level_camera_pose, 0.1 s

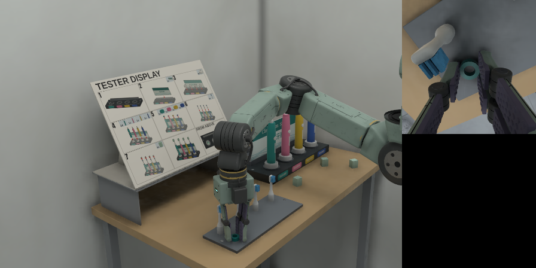R 58 564 930, 0 100 0, 95 0 30, 20. Base. Camera 1442, -1 31 95, 100 4 0
R514641483500600500595500530020 B500500500

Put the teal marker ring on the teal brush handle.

R514640483500600500595500530000
